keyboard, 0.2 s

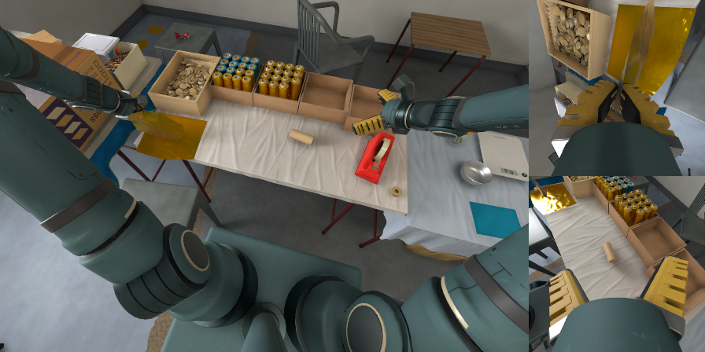R 285 459 443, -54 57 63, 64 -22 74, 87. L -409 528 522, 8 83 55, -13 56 -82, 0. Camera 742, 0 89 47, 100 0 0

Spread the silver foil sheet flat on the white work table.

L> d29 r22 w20 k3 e2
